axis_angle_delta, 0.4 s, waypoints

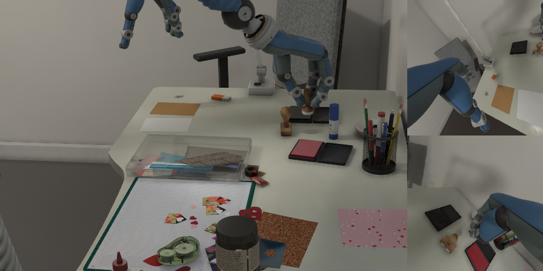R 936 -343 871, 15 -7 -99, 92 -35 17, 1, tips 27 60 198, 37 86 199, 6 88 200, -22 82 194. L 760 149 971, 0 0 -100, -100 0 0, 154, tips 26 17 196, 37 -167 199, 7 -168 200, -22 -169 194. Camera -227 -1596 1520, 51 76 -41, 82 -57 -5

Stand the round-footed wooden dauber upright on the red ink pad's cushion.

right position: -5.5 -6.3 -3.3; rotation: -0.12 0.22 -0.97 4.3; gripper: 0.0; thumb: -0.2 0.4 -0.1; index: 0.0 0.1 0.0; middle: 0.0 -0.3 -0.1; ring: 0.0 0.0 0.0
left position: 0.0 0.0 0.0; rotation: 0.73 -0.64 0.24 0.1
